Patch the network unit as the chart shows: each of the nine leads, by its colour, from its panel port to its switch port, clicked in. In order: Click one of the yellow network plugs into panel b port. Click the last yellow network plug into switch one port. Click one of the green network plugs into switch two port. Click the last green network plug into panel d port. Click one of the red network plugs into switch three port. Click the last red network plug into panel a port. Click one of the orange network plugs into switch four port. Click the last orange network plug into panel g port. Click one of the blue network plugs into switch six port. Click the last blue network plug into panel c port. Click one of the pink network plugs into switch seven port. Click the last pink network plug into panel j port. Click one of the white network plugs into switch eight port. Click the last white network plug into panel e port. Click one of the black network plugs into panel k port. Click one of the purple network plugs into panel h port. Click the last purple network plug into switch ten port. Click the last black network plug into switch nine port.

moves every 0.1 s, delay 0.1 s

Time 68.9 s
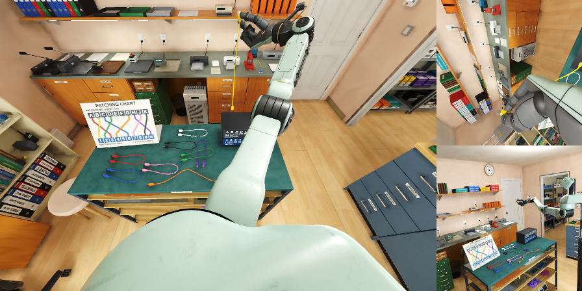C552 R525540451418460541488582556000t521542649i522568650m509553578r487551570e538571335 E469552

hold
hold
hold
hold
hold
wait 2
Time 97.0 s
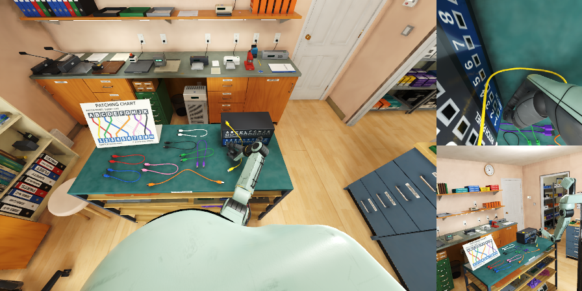C552 R516691400428512569501599483000t519550648i522563650m508553584r487548574e515655286 E469552

R505497478t500488500i499512501m500500505r500500505
R508496470t500486501i498515501m500500505r500500505
R510494462i498511501
R512493455500499500500t500496500
R510491463502497496500t500499500i499501500
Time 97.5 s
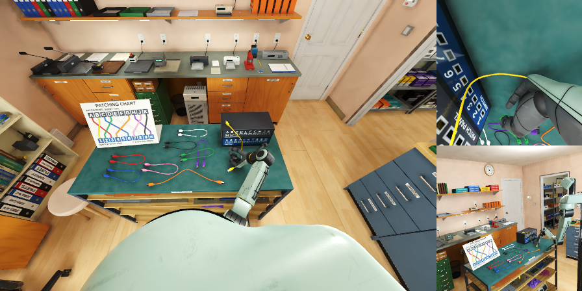C552 R520689384429513569501598483010t519536648i521577651m508552589r487548579e513660276 E469552

R507488483504495489500
R504486501505493485500
R501486511505492484500t500501500
R500487515505493484500
R500486514505493484500
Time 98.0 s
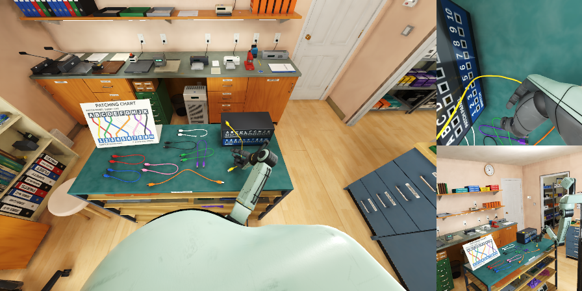C552 R523682379426525563525596492010t519536648i521577651m508552589r487548580e511661271 E469552

R500486513505493484500
R499486514505494484500
R499485514506494484500
R499485513506494484500
R499485512505494484500
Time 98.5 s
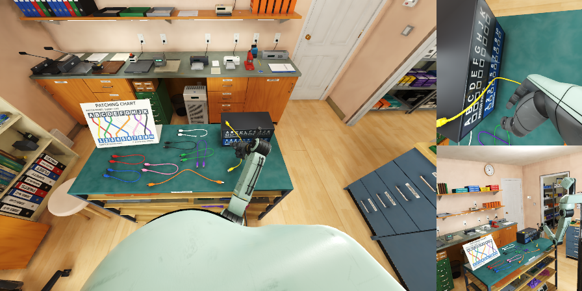C552 R523675387429542557554584506010t519536648i521577651m508552589r487548580e510660277 E469552

R499484511505494484500
R499483510505494484500
R498483508506494484500
R498483507506494484500
R498483505505494484500
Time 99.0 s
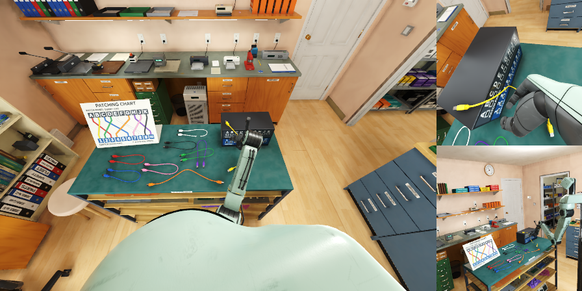C552 R523667392438557553576562522010t519536648i521577651m508552589r487548580e508659281 E469552

R498481505505494484500
R496480506505493484500
R496480506505493484500
R496479508506494484500
R496479510505494484500
